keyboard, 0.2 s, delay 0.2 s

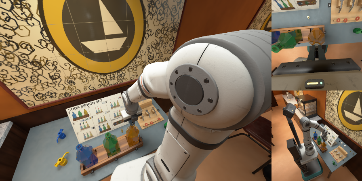R -22 553 342, 0 100 1, 90 -1 43, 9. Base. Camera 1578, 0 65 76, 100 0 0

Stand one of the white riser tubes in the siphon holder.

> f4 x2
